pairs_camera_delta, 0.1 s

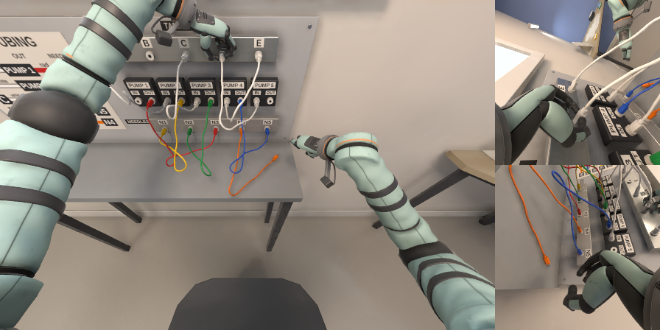R 183 -49 544, 21 13 97, -77 -59 25, 11, tips 15 23 90, 14 56 92, 5 37 62. L -66 -291 451, 12 28 95, -97 21 6, 4, tips 16 -26 91, 16 -49 92, 6 -38 53. Base. Head 0 43. Camera 1368, 0 -64 -77

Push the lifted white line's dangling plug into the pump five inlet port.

R: position x=+0 y=+0 z=+1 rotation rx=+0.0 ry=+0.0 rz=+0.0 grip=+1 thumb thumb_x=+0 thumb_y=+0 thumb_z=+0 index index_x=+0 index_y=+0 index_z=+0 middle middle_x=+0 middle_y=+0 middle_z=+0 | L: position x=-2 y=+0 z=+0 rotation rx=-0.1 ry=-0.1 rz=-0.2 grip=-4 thumb thumb_x=+0 thumb_y=-12 thumb_z=-6 index index_x=+2 index_y=+12 index_z=-7 middle middle_x=+0 middle_y=+0 middle_z=-1 | base forward=+0 left=+0 turn_left=+0.0
